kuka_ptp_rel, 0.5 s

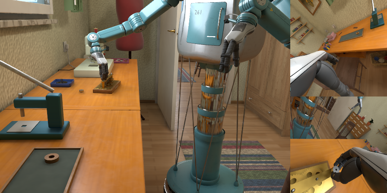R joints 26 49 -21 50 93 -79 -104, 394 -460 89, 0 0 -100, 23 97 0, 18, tips 16 29 124, 24 62 126, 7 62 126. L joints 7 39 -4 132 24 -94 36, 406 319 269, 0 0 -100, -98 -19 0, 96, tips 15 12 123, 21 -106 124, 4 -106 125. Torso joints 421. Base. Camera 1171 758 413, -64 -71 -29, -75 66 2

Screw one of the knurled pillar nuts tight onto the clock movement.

R: PTP_REL {A1 -7.30, A2 1.72, A3 4.11, A4 6.99, A5 1.60, A6 7.84, A7 10.39}
R: GRIP(3.4)
L: PTP_REL {A1 -0.06, A2 0.00, A3 0.00, A4 0.21, A5 -0.05, A6 -0.11, A7 0.08}
